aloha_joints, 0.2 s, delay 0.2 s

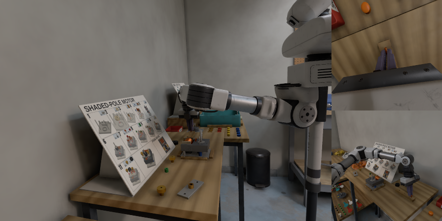R joints -27 104 87 102 72 78 -159, 687 -260 44, -2 -21 -98, -100 10 -1, 5. Torso joints 550. Base. Camera 470 806 304, 32 -94 -13, -95 -31 -7
[-0.472, 1.809, 1.526, 1.786, 1.259, 1.357, -2.782, 0.05, 0.550, 0.000, 0.000, 0.000]

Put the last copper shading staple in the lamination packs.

[-0.473, 1.818, 1.515, 1.785, 1.245, 1.369, -2.779, 0.00, 0.550, 0.000, 0.000, 0.000]
